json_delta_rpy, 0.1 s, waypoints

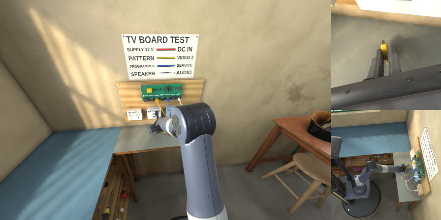R 660 149 806, 65 30 -70, 45 -89 4, 11. Base. Head -8 32. Camera 30 141 1358, 84 -12 -53, -14 -99 0

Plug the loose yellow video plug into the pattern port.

{"arm": {"position": {"x": -7.6, "y": 0.3, "z": 12.3}, "rotation": {"roll": -3.6, "pitch": -0.5, "yaw": -1.0}, "grip": 0.00}, "base": {"forward": 0.3, "left": -0.5, "turn_left": 0.0}, "head": {"pan": 0.4, "tilt": 0.2}}
